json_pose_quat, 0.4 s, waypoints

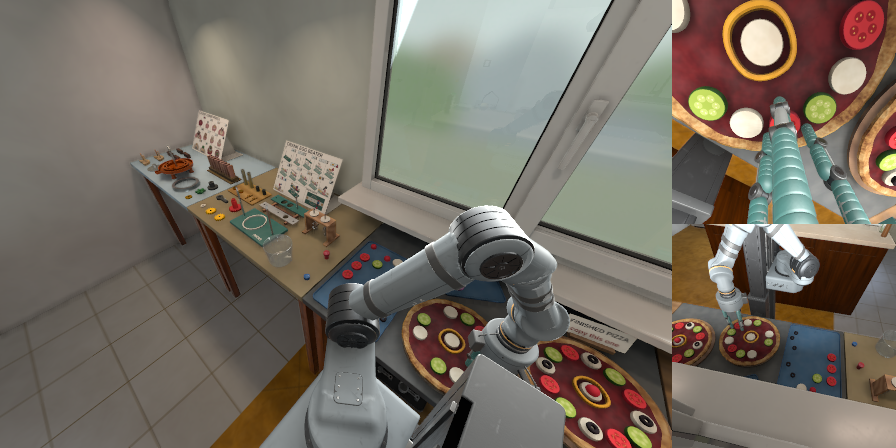R -127 -336 38, 1 1 -100, -4 -100 -1, 48. Base. Camera -4 104 760, 51 -59 -63, -76 -65 0
{"arm": {"position": [-0.127, -0.336, 0.038], "rotation": [0.004, -1.000, 0.022, -0.004], "gripper": 0.048}, "base": [0.000, 0.000, 0.000]}

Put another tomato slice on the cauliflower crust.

{"arm": {"position": [-0.125, -0.337, 0.052], "gripper": 0.051}}
